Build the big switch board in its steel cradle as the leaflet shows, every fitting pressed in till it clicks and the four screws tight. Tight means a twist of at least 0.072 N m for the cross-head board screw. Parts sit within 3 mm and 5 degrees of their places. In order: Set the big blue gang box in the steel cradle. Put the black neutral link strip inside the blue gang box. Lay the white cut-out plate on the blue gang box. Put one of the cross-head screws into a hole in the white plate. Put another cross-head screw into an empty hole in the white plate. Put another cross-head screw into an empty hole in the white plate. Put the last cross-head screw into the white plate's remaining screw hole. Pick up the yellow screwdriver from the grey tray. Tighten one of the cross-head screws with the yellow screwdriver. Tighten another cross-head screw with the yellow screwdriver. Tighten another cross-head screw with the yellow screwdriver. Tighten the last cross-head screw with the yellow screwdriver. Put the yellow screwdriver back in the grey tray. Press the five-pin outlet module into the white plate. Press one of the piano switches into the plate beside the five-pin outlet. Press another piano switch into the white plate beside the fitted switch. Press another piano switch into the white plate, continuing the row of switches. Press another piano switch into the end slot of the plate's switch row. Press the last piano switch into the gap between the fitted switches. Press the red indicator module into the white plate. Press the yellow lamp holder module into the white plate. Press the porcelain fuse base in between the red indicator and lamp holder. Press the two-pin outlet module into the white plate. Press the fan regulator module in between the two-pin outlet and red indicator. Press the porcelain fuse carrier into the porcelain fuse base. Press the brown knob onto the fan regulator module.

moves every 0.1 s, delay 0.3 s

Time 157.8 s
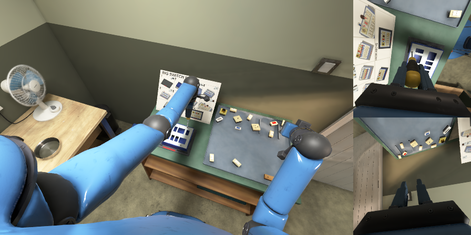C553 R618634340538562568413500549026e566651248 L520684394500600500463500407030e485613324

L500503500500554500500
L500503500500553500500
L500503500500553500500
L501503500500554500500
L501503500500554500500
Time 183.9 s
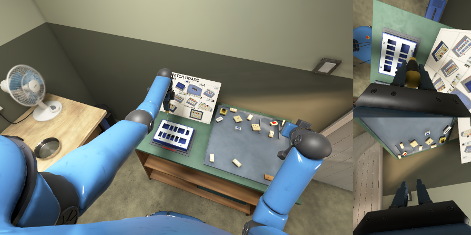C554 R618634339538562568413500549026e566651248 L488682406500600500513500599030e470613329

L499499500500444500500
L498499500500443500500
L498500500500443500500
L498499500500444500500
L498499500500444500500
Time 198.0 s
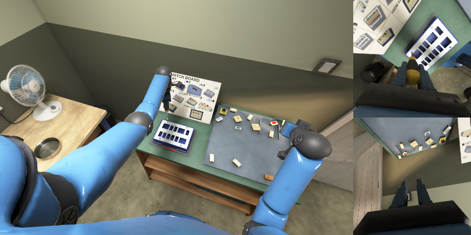C554 R618634339538562568413500549026e566651248 L487679406500600500518500402029e469614328

L500504499
hold
L500503500
L500504500
L500505500
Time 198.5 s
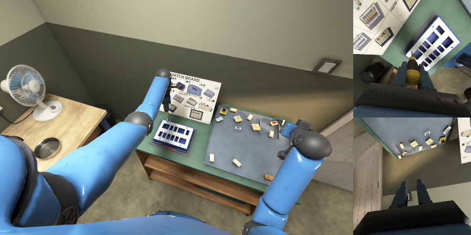C554 R618634339538562568413500549026e566651248 L487683405500600500518500402029e469614328

L500506500
hold
L500507500
L500508500
hold
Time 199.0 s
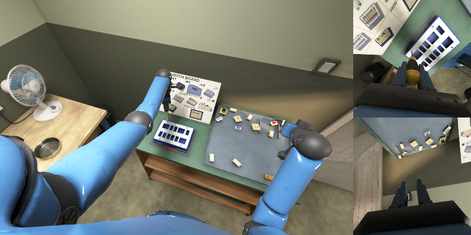C553 R618634340538562568413500549026e566651248 L487683406500600500518500402029e469614329

L500509500
L500510500500503499500
L499510500500522499500
L499510501500543499500
L500510501500552500500
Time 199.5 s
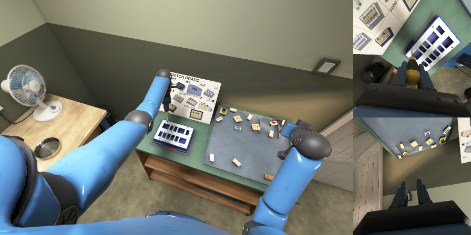C553 R618634340538562569413500549026e566651249 L487683406499600500518500402029e469613330

L501510501500553500500
L501510501500553500500
L501510501499553499500
L501510501499554499500
L501510500499554499500
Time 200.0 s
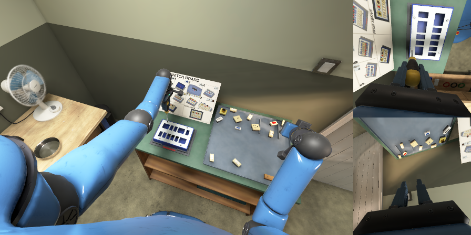C553 R618634340538562569413500549026e566651249 L487683407499600500447500415029e469613330

L501510499500553499500
L502510499500553500500
L502510499499553500500
L501510498499553500500
L501510498499553500500
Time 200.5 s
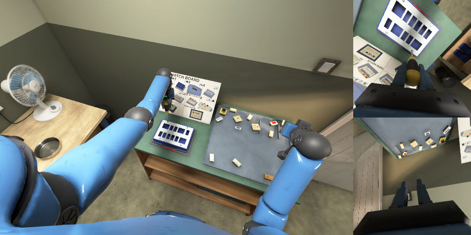C553 R618634340538562569413500549026e566651249 L487683408500600501400500500029e469611331

L501510498499554500500
L500510497499554500500
L500510497500553500500
L499510497500553500500
L499510497499554500500
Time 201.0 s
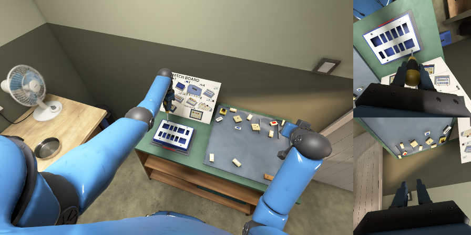C553 R618634340538562569413500549026e566651249 L488683407500600500447499585029e470611331

L499510498499554500500
L499510498500553501500
L498510497500553500500
L498510498500553500500
L498510498500553500500
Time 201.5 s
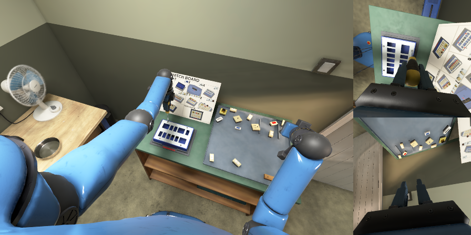C553 R618634340538562569413500549026e566651249 L488683407500600500544500590029e470613330

L498510499500550501500
L498510499500531500500
L499510500500511500500
hold
hold
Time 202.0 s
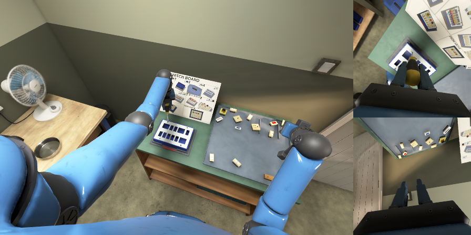C553 R618634340538562569413500549026e566651249 L488683406500600500599500513029e469614329

L499503500500496500500
L500497500500489500500
L500495500500472500500
L501496500500456500500
L502498499500449500500
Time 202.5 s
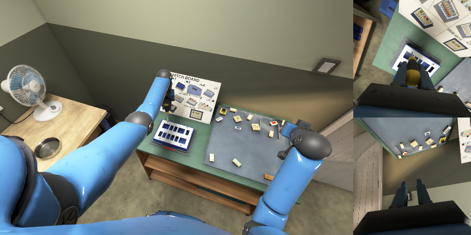C553 R618634340538562568413500549026e566651248 L488683405500600500600500506029e469615328

L502498500500448500500
L501499501500448500500
L500499502500448500500
L500500502500448500500
L500500501500448500500
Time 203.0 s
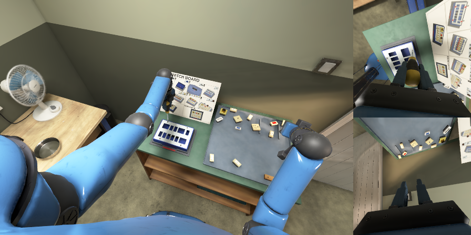C553 R618634339538562568413500549026e566651248 L488681405500600500566500575029e469615328

L500499501500448500500
L499499501500448500500
L499499501500448500500
L499499500500448500500
L498500500500448500500
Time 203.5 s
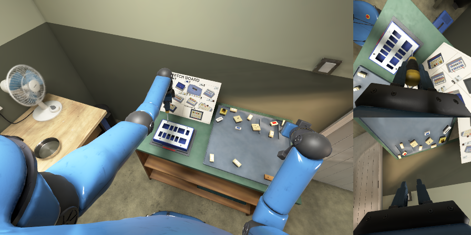C554 R618634339538562568413500549026e566651248 L488682406500600500473500596029e470614328

L498500500500448500500
L498499500500448500500
L498500500500452499500
L499503499500470499500
L500505499
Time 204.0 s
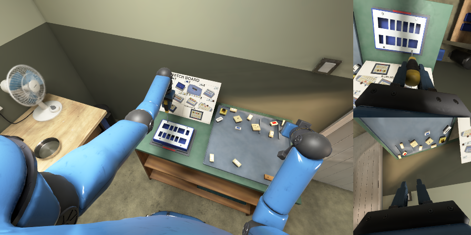C554 R618634339538562568413500549026e566651248 L487681406500600500404500529029e469613329

L500505500
L500504500500504500500
L500503500500523500500
L501503500500543500500
L502502500500552500500
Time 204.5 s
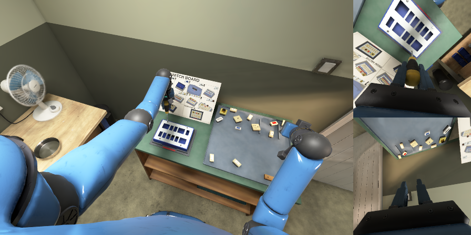C554 R618634339538562568413500549026e566651248 L487683406500600500402500483029e469612330

L502502500500554500500
L501502499500555500500
L501502498501555500500
L501502498501555500500
L501502498500555500500
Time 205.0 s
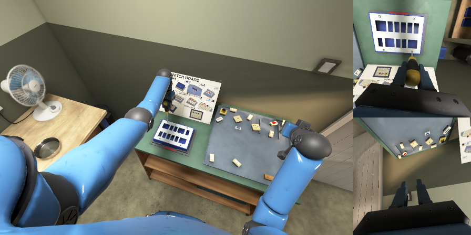C553 R618634339538562568413500549026e566651248 L488683407500600499416500554029e470611330

L501502498500554500500
L501502498500555500500
L500502498499555500500
L500502498499555500500
L500502498499555499500
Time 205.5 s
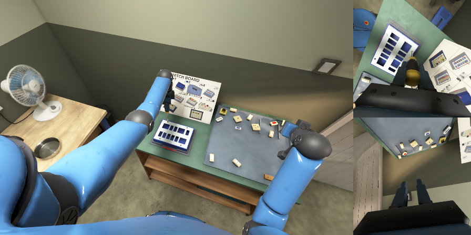C553 R618634339538562568413500549026e566651248 L488683406500600501504499600029e470613329

L499502497499551499500
L500502498500532500500
L500502498
L500502499499502500500
hold
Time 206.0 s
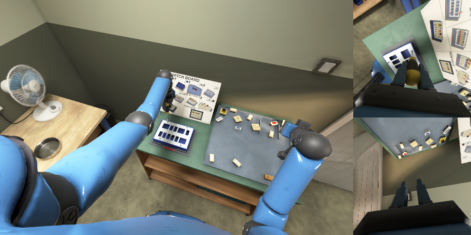C553 R618634339538562568413500549026e566651248 L488683405500600500587500549029e469614328

hold
L500497498499496499500
L500494498500488499500
L501494500500471500500
L501497501500455500500
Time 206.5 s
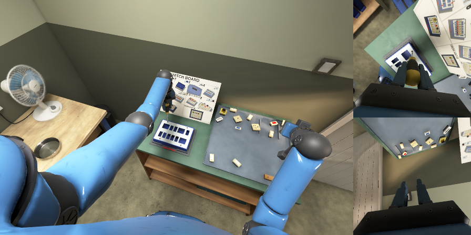C553 R618634339538562568413500549026e566651248 L488683405500600501591500540029e469614328

L502498501500449500500
L501499501500447500500
L500499502500447500500
L499500501500447500500
L499499501500447500500
